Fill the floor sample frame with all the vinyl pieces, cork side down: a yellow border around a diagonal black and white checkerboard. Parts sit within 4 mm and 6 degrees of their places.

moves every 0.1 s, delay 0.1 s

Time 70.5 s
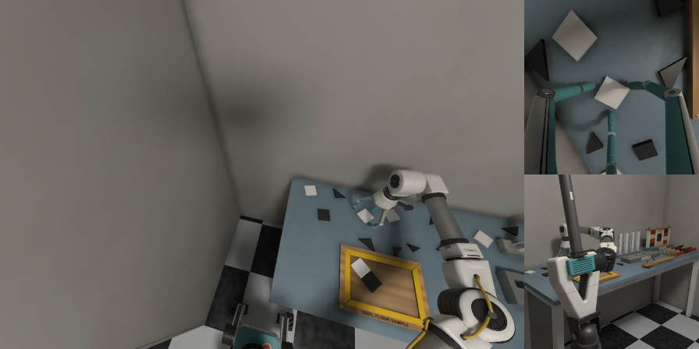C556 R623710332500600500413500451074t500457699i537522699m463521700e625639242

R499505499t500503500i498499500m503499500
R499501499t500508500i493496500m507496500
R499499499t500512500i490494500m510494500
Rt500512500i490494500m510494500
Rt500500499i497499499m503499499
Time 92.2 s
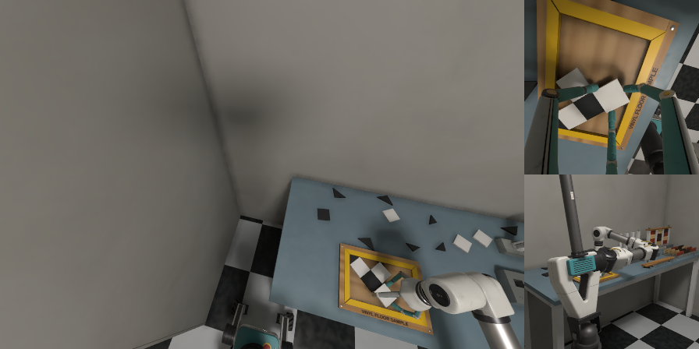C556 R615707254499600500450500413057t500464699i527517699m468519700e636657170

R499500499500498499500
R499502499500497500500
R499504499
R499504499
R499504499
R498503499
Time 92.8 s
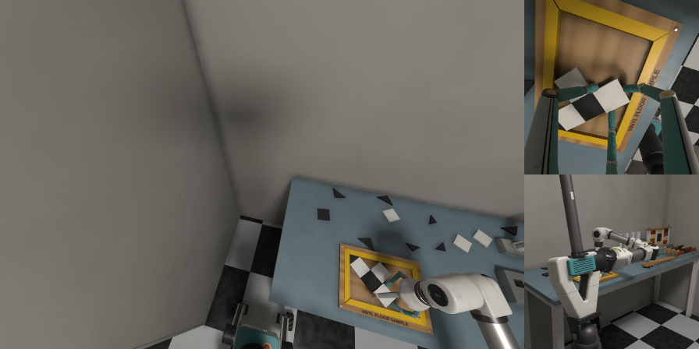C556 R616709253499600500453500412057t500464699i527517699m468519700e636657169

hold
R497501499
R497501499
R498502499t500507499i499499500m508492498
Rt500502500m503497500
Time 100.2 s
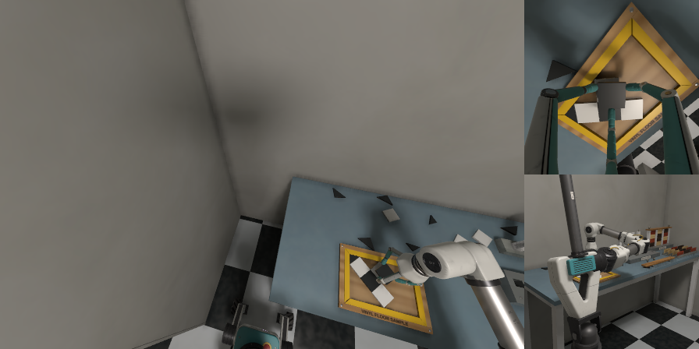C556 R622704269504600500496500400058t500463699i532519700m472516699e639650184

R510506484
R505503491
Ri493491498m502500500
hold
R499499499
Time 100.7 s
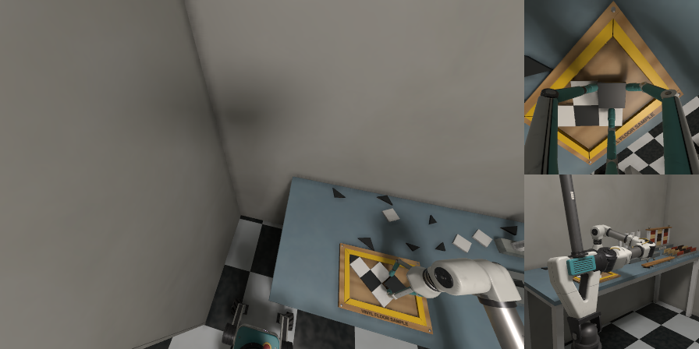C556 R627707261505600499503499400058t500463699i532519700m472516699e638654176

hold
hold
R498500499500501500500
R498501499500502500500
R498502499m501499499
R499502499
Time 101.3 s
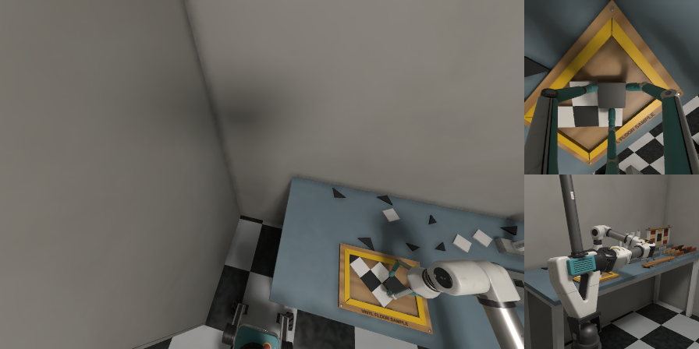C556 R627708261505600498502498400058t500463699i532518700m472517699e638654176

R498501500
R498500500
hold
R498499499t500505499i494494498m501499500
R498498499t500502500i498498500m500499500
R498497499t500499500i501500500m499500500
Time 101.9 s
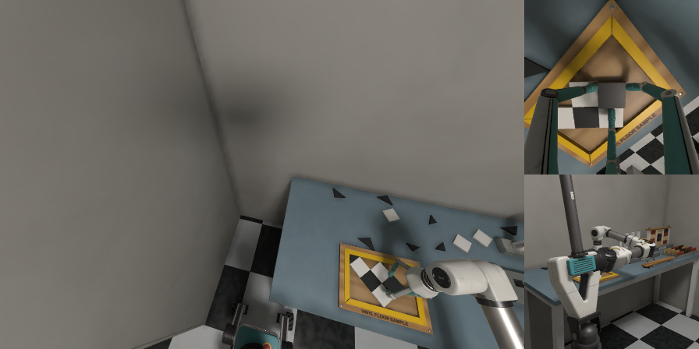C556 R627708261505600498502498400058t500463699i532518700m472516699e638654176

Rt500499500i501500500m499501500
R499497500t500498500i502500500m498502500
Rt500498500i502501500m497502500
Rt500498500
Rt500499500m496502500
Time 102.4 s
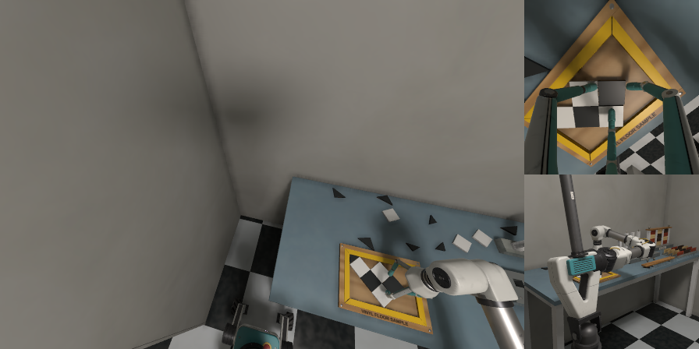C556 R627708261505600498502498400064t500460699i535520700m469518699e638654176

hold
hold
R499494499m499501501
R499487499
R499474499
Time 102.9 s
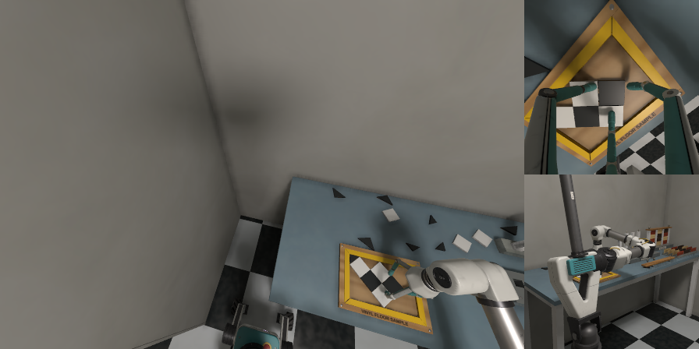C556 R627707261505600498502498400068t500460699i535520700m465520699e638654176

R498464499
R498464499
R498471500
R499483500
hold
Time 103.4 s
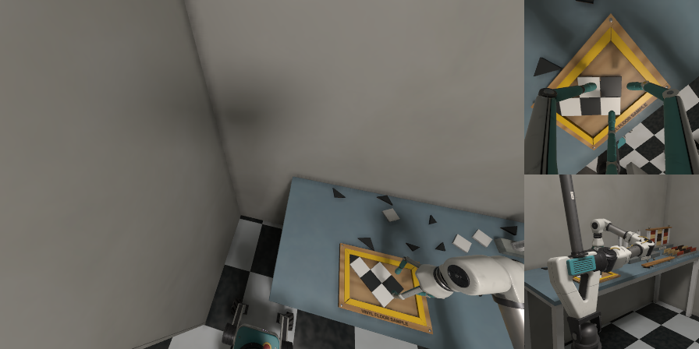C556 R627695261505600499502499400068t500460699i535520700m465520700e638651179

hold
hold
B500499500
B500496500
B501490500
B501483500
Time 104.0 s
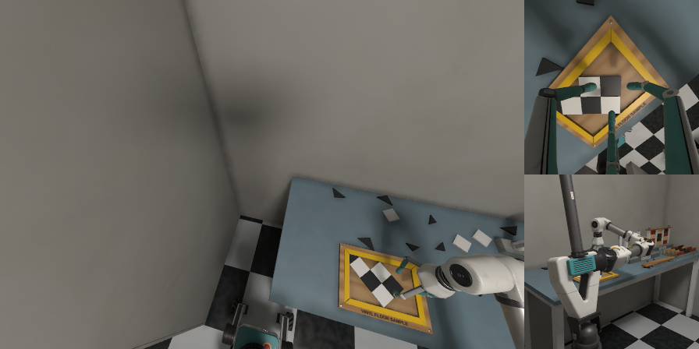C556 R627694261505600498502498400068t500460699i535520700m465520700e639651179

B502476500
B502470499
B503464499
B503458499
R499498499 B504453499
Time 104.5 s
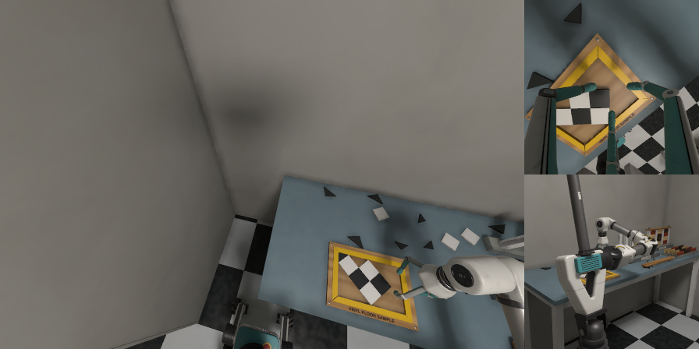C556 R629694260505600498502498400068t500460699i535520700m465520700e643651178

B504448499
B504444499
B504440499
B504437499
B505435499
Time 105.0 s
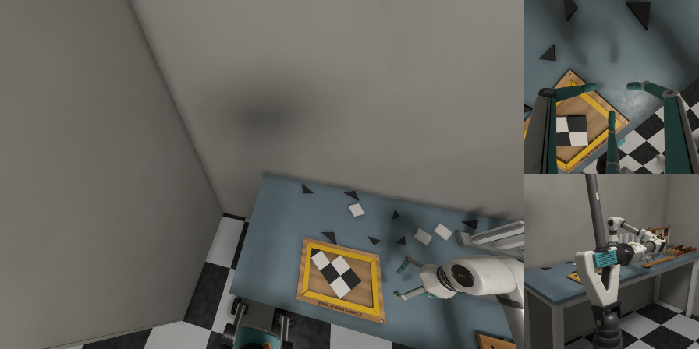C556 R628694260505600498502498400068t500460699i535520700m465520700e643651178

B505433499
B505432499
B505432499
B505433499
B505434499
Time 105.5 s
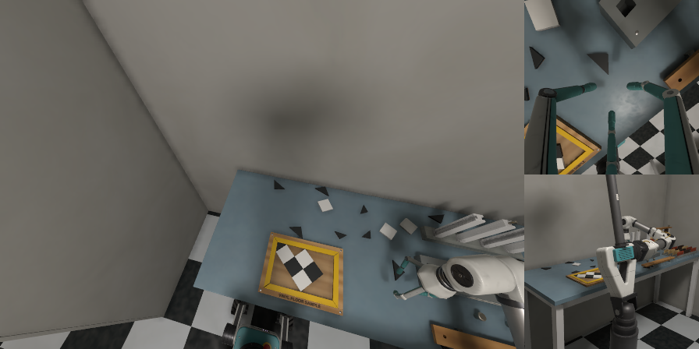C556 R627694260505600498502498400068t500460699i535520700m465520700e642651178

B505436499
B505439499
B504443499
B503446499
B503451499
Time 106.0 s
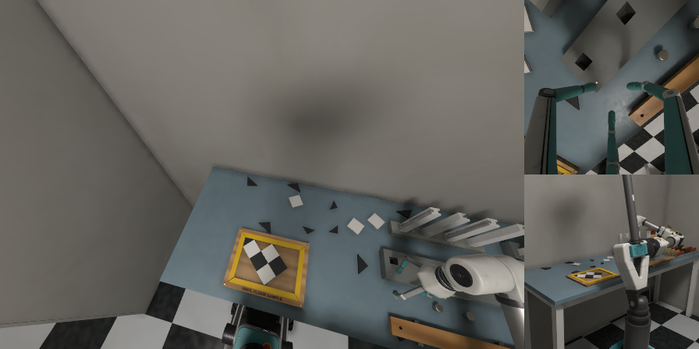C556 R626694261505600498502498400068t500460699i535520700m465520700e638651179

B503456499
B503462499
B503467499
B502474499
B501480500
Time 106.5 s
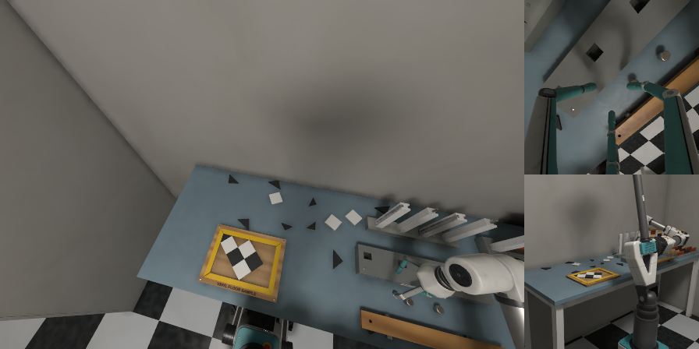C556 R625694261505600498502498400068t500460699i535520700m465520700e637651180

B501487500
hold
hold
hold
hold
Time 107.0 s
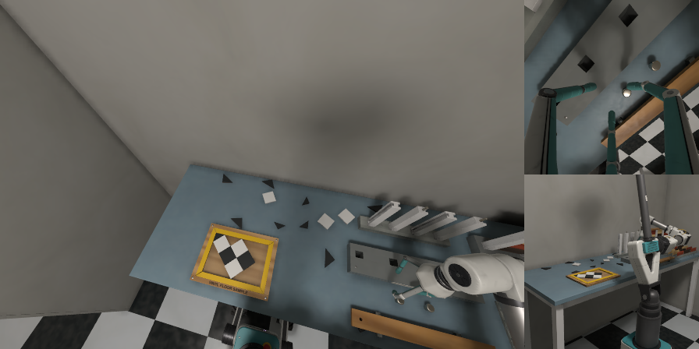C556 R625694261505600498502498400068t500460699i535520700m465520700e637651180

hold
hold
hold
hold
hold
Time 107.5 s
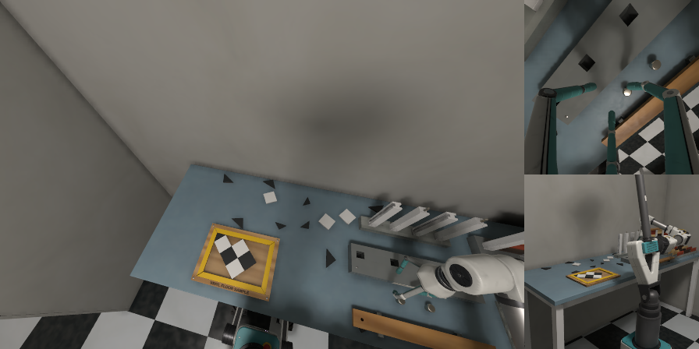C556 R627694261505600498502498400068t500460699i535520700m465520700e638651179

hold
R496499504500498500500t500497500i503502500m497501500
R492500511500495500500
R485502522500491500500i502501500
R479503532500488500500m499501500
R471504544500483500500
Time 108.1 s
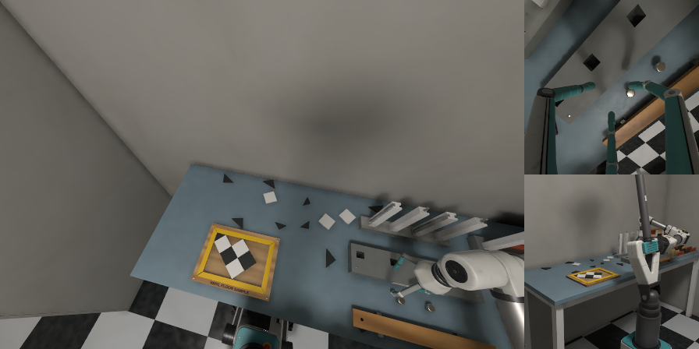C556 R625695264505600498506498400074t500457699i538522700m463521700e639650182

R465505554499479501500
R460506560499477501500
R459507563500476501500e492485565
R459507563500475501500e488485564
R459507563501475501500
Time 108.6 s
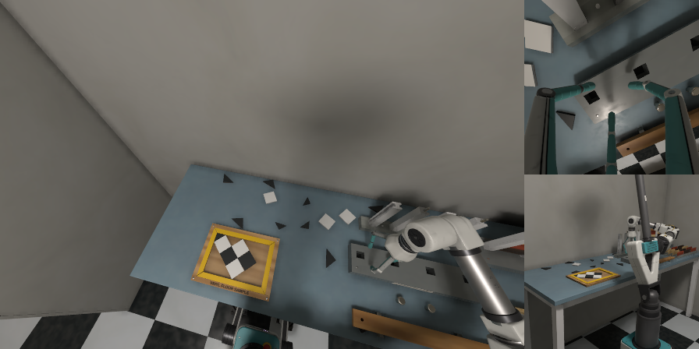C556 R611697286504600498535497406074t500457699i538522700m462522700e638643206

R459507563501475501500
R459507563501475501500
R460507563501475502500
R464507561501476502500
R481507551500476502500
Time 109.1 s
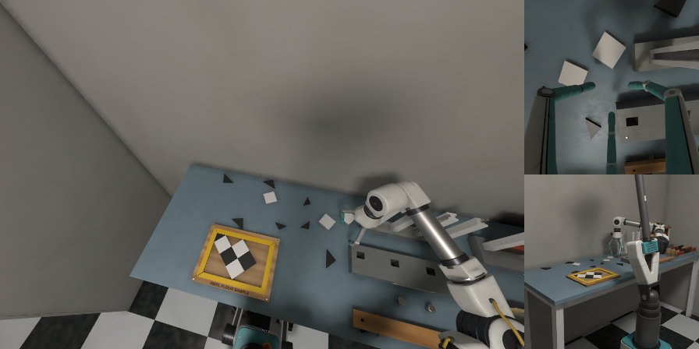C556 R593701316502600499569498428074t500457699i538522700m462522700e627639239

R503506538501476501500
R525506517501478501500
R537506502501480501500e508505488
R531508500501485501500
R517509506501490500500
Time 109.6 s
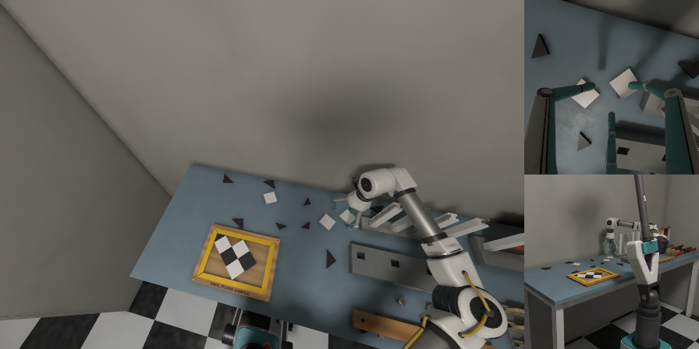C556 R597704327501600499588499452074t500457699i538522700m462522700e625640243

R504507509500494500500
R499504507
hold
hold
hold
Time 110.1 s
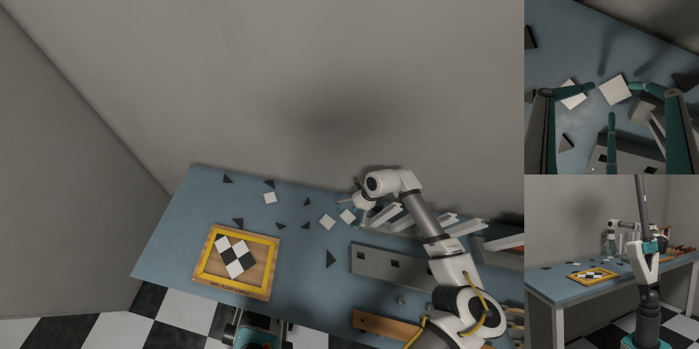C556 R601707330500600499592500461074t500457699i538522700m462522700e624641244

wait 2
R503504501501501500500
R506510502
R506513502
R503512501
R500508500
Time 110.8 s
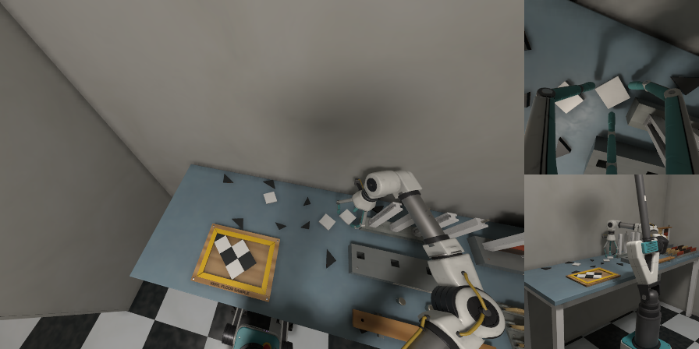C556 R602710331500600500592500460074t500457699i538522700m462522700e624642244

R499505499t500503500i497499500m503498500
Rt500508500i493496500m507496500
R499499499t500512500i489494500m511494500
Rt500512500i489494500m511494500
Rt500501500i498499499m504497499
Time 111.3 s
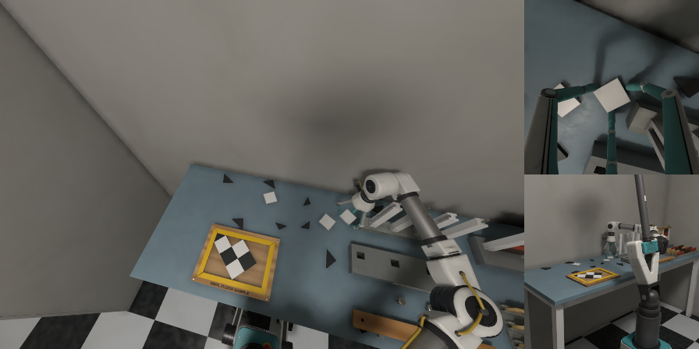C556 R603713331500600500592500460060t500464700i530517700m467520700e625644244

R499499500t500505498i495497497m509493497
Ri495497498m510492497
Rm509493498
Rm508493498
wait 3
R499491499
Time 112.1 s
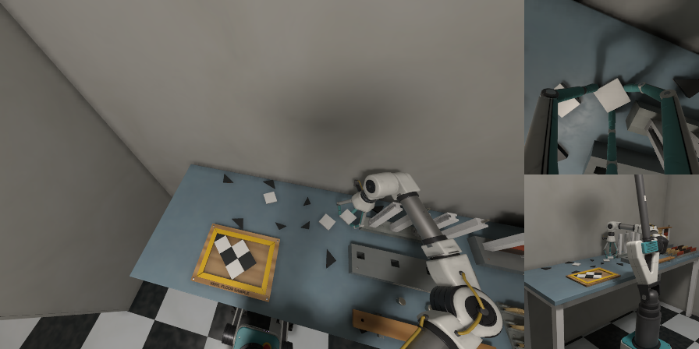C556 R603713331500600500592500460059t500464699i529517699m468519699e625644244

R497483498
R491476495500501500500i495499499m508492498
R482475490500503499500
R465477480500512499500
R448481471500521500500
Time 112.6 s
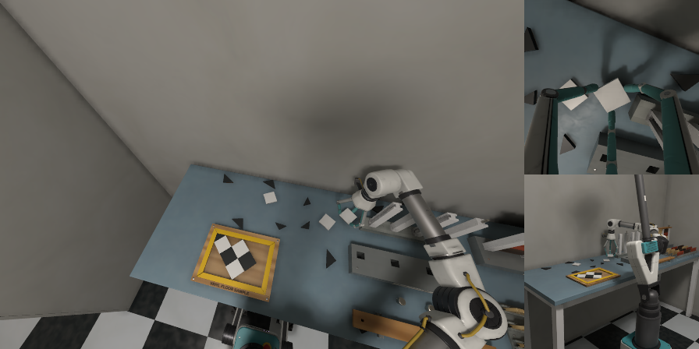C556 R598705328500600500590500456059t500464699i529517699m468519699e624640243

R436488464500527500500
R432493462500530500500e500494498
R431497462500531500500e497494503
R430498461500531501500e494493507
R430499461500531501500e492492510
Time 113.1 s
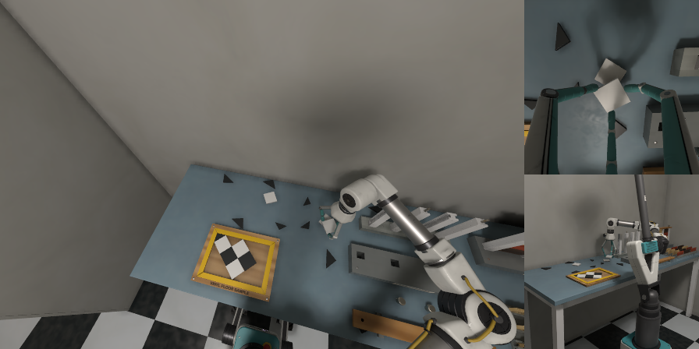C556 R573702315501600501567500426059t500464699i529517699m467519699e625638242

R430499461499531501500e489493515
R430499461499532501500t500506499i497498500m507492498e484491520
R430499461499532501500
R431499461500532501500
R431499461500531501500
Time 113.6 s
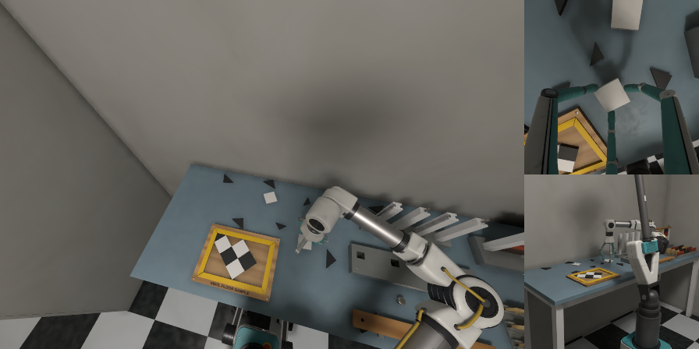C556 R541702297501600501523501403059t500464699i529517699m467519699e617632252

R431499461500531501500
R430499461500531501500e460481532
R430500461499532501500
R432502462499531501500
R438506465499529501500
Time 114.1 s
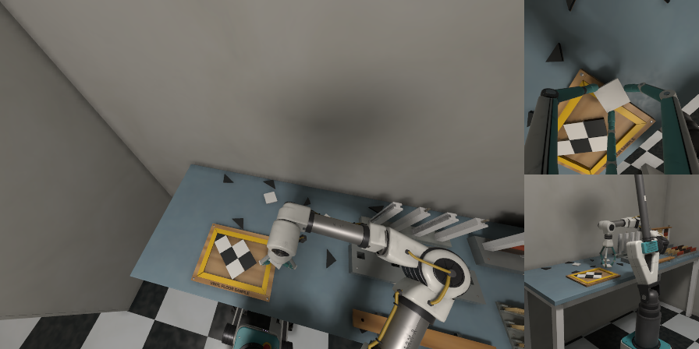C556 R515702283501600501483501402059t500464699i529517699m467519699e603625264

R447509470500525500500
R460511477500519500500
R472510483500513501500
R484507490
R491504494500503501500
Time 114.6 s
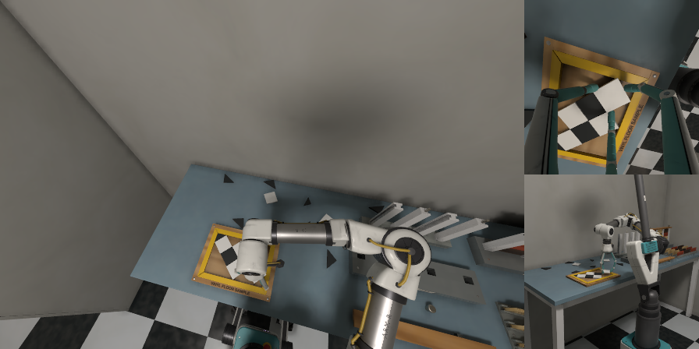C556 R496707272501600501453501412059t500464699i529517699m467519699e583620275

hold
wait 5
R499499500
hold
hold
R499501500500499500500
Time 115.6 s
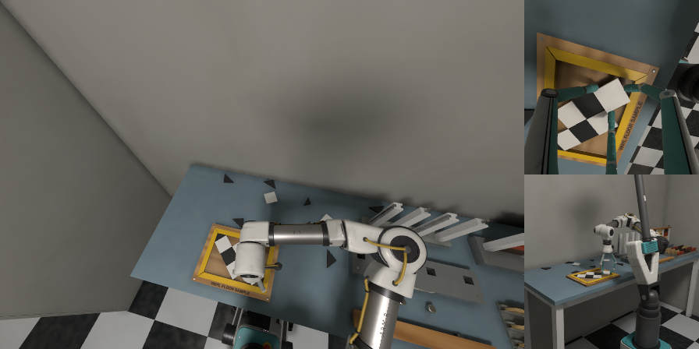C556 R495707272500600501453501412059t500464699i529517699m467519699e582621275

R499503501499498500500
R499504501
R499504500
R499504499
R499504499
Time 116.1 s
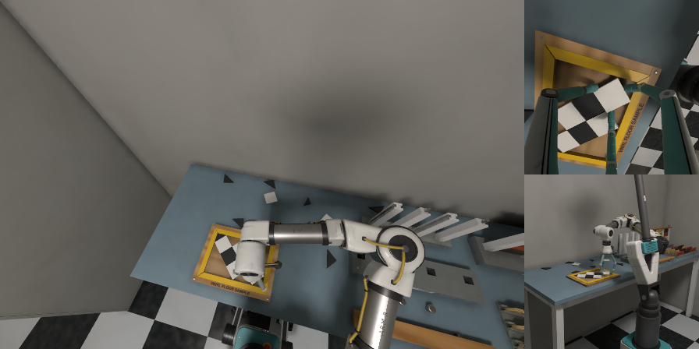C556 R495709272500600500454500411059t500464699i529517699m467519699e582622275

Ri498499499m508492498
R499501499
R499501499
R499503499t500505499i498499500m506494499
R499502499t500502500i499500500m502498500
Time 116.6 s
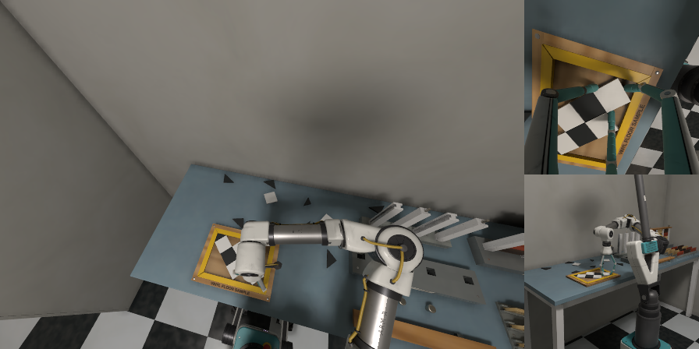C556 R495710272500600500454500411059t500464699i529517699m467519699e582623276

R499499499t500499500i501500500m499500500
Rt500499500i501501500m499501500
Rt500498500i502501500m499501500
Rt500498500i503502500m498501500
Rt500497500i503502500m497501500
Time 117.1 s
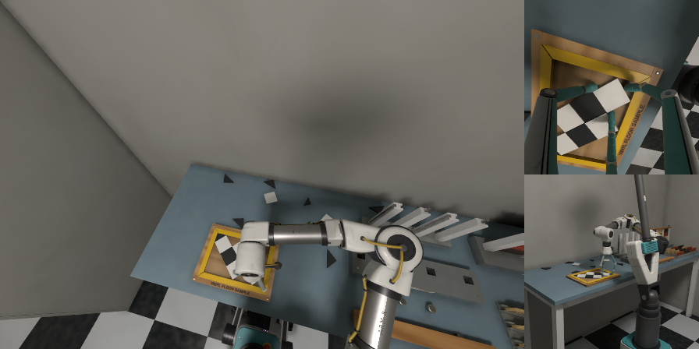C556 R495710272500600500454500411063t500462699i531518699m465520700e582623276

Ri504502500m498501500
Rm500500499
R499495500i503501500m501500500
R499488499t500499500
R504483503
R512483508
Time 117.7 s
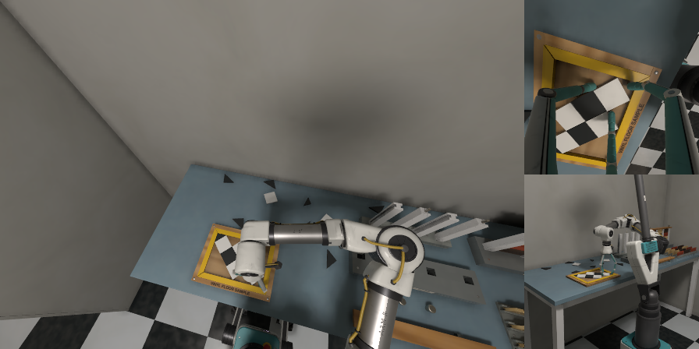C556 R496708272500600500454500411070t500459699i536521699m464521699e583622275

R527486518500502500500t500498500i502501500m498501500
R544490528500504499500i502501501e543504477
R557494536500507500500e552509470
R563497540500508500500
R565498541500508500500
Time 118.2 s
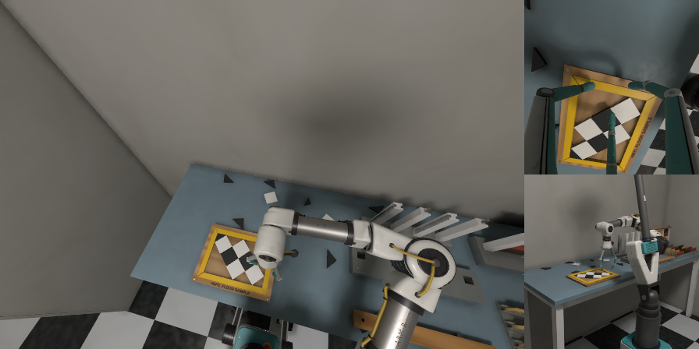C556 R511704282500600500450500414074t500457699i538522700m462522699e596622268

R565499542501508499500
R565499542501508499500
R564499542501508499500
R564499542500508499500e526510475
R564499542500508499500
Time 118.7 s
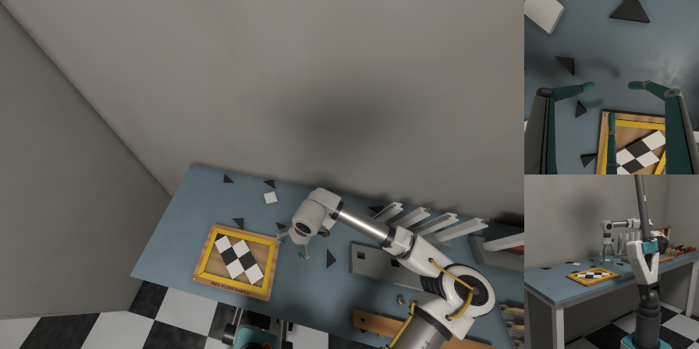C556 R539704300499600500440499420074t500457699i538522700m462522699e613629255

R564499542501508499500
R564500541501508499500
R561502539501507499500
R555504535501506499500
R544506528501505499500
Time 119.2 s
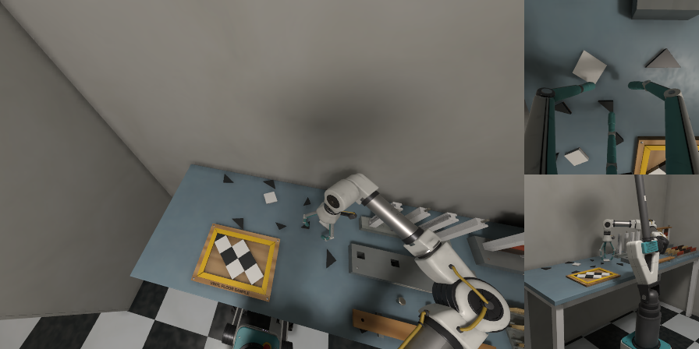C556 R566704318500600500431499427074t500457699i538522700m462522699e620632248

R532507520501504499500
R520506513
R511503507
R504501503
hold
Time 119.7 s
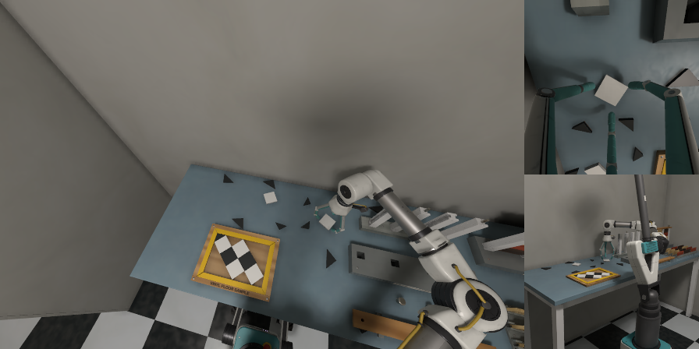C556 R578707325500600500428500431074t500457699i538522700m462522699e621635247

R499499500500501500500
hold
hold
hold
R499504499
R499510499e500503501
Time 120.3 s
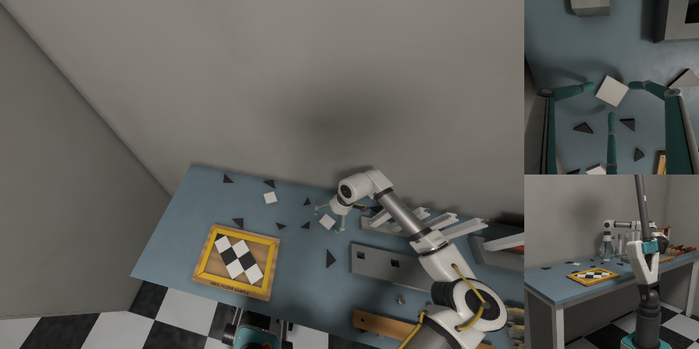C556 R578707326500600500427500431074t500457699i538522700m462522699e621635247

R499513499
R499512499
R498508499
R499505499t500502501i497499500m502499500
R499501499t500508501i492496500m507496500
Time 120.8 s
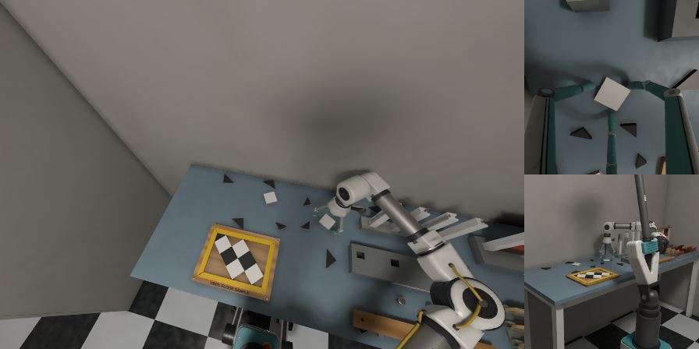C556 R578712326500600500427500431074t500457699i538522700m462522699e621636247

Rt500512500i489494500m510494500
Rt500512500i489494500m510494500
Rt500501499i497498499m503499499
Rt500503498i491495497m509496497
Rt500504498i490495497m510495497
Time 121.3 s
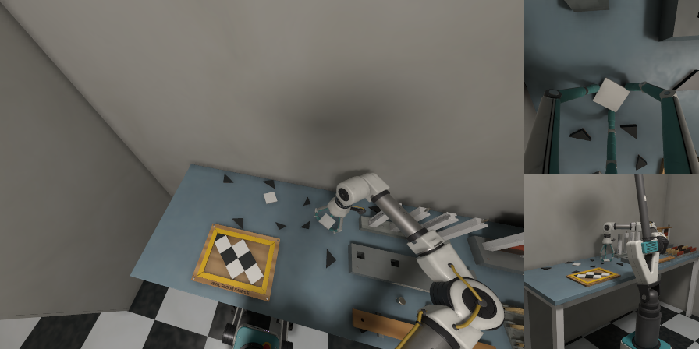C556 R578713326500600500427500431060t500466700i532518700m467518700e621637247

Rt500505499m509496499
Ri491497498
hold
Rm509496498
R499494499
R499487499
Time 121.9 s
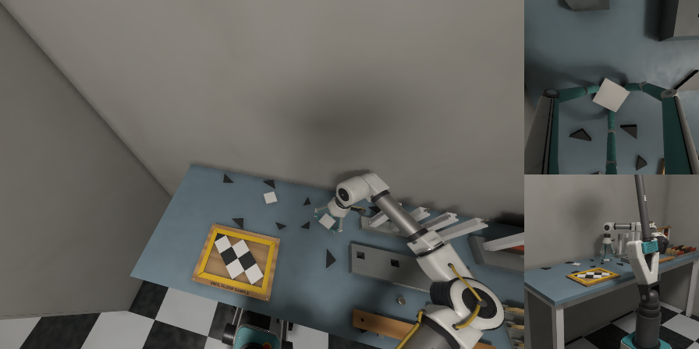C556 R578713326500600500427500431059t500466699i532518699m468518700e621637247

R494480497
R487476494
R471476488500501500500
R452479479500503500500
R437485472500505500500
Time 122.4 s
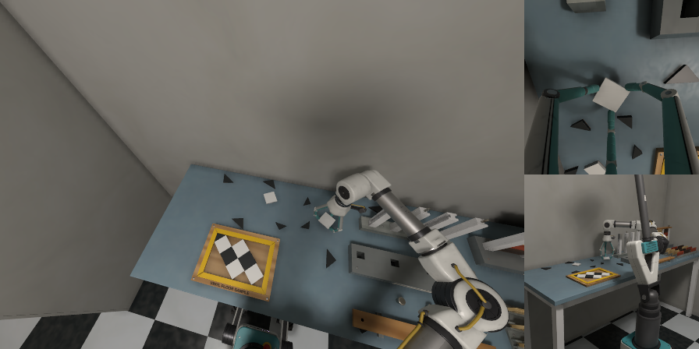C556 R574706324500600500427500431058t500466699i532518699m468518699e620634247

R428492468500505500500i490497498m510497498e484488516
R426496467500506500500
R426498466499506500500
R426498466499506500500
R425498467500505501500
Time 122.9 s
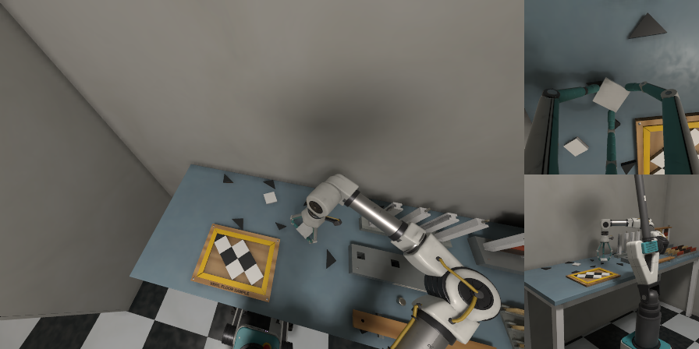C556 R546702311501600501422501437058t500467699i532518699m468518699e613628254

R425500467500505501500
R425502466500505501500e459488529
R430504468499505500500
R438507472500505500500
R450510477500504501500
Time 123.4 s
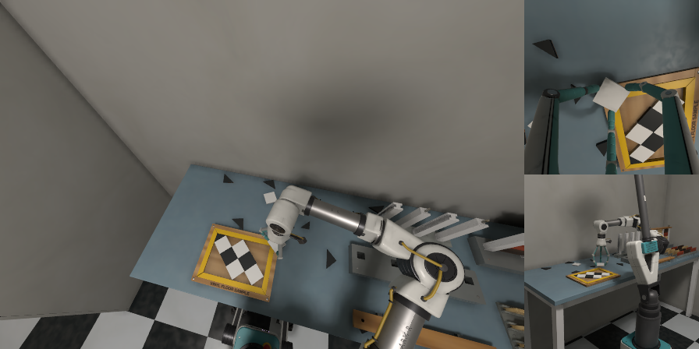C556 R512703297501600500417501444058t500467699i532518699m468518699e593622269

R463510483500503501500
R476508488
R486505493
hold
hold
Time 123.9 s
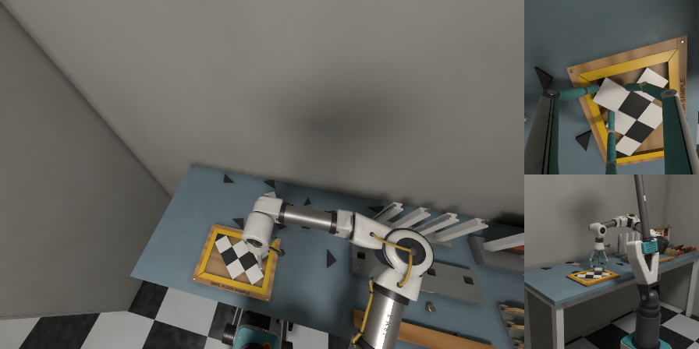C556 R500707291500600500415500447058t500467699i532518699m468518699e586622274

R499500499
hold
hold
R500500500
R500502500
R500504500
